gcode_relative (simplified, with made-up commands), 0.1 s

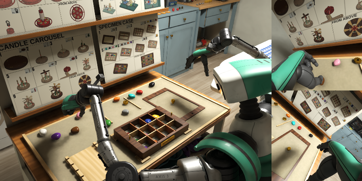R 497 -255 185, 2 1 -100, 100 1 2, 96, tips 15 -12 123, 21 106 124, 4 106 125, -13 107 122, -28 104 102. L 723 329 102, 23 -18 -96, -89 -43 -13, 18, tips 15 -24 124, 15 -71 125, 6 -43 74, -10 -41 66, -22 -39 60. Base. Camera -51 763 709, 60 -62 -50, -72 -70 1

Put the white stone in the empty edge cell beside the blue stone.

T2 G91 G1 X12.6 Y20.2 Z-0.7 A-1.3 B0.0 C4.7 S18.0
